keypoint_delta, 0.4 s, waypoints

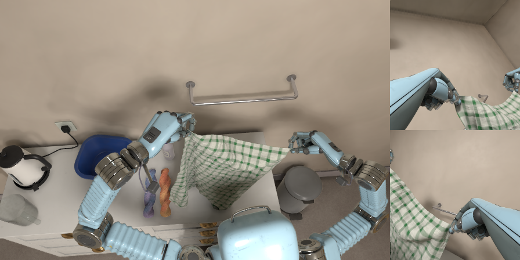R 323 892 460, -60 80 1, -31 -25 92, 0, tips 19 83 125, 19 94 128, 7 69 81, -10 65 58, -22 62 51. L -32 703 426, 45 84 31, -50 52 -70, 0, tips 17 -79 126, 18 -94 128, 7 -71 80, -9 -65 57, -22 -62 51. Camera 2232, -2 86 52, 100 2 0

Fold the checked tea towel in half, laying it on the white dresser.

R511436452526517526524512533t499516492i503479491m500500497r500500500l501500500 L493513463486504506482506509t501481492i504521491m500501497r500500500l500500500
